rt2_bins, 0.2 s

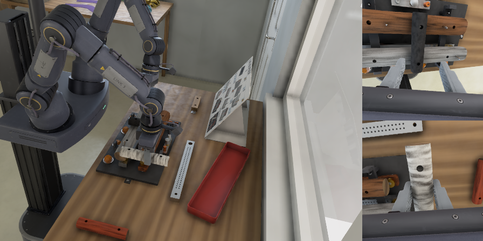R 478 -252 171, -1 0 -100, 0 -100 0, 33. L 380 23 203, -1 -31 -95, 0 -95 31, 58. Base. Camera 686 -1027 910, -12 80 -58, 97 21 9

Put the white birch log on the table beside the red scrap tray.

0 157 106 104 128 128 128 255 132 119 125 161 127 129 120 128 128 128
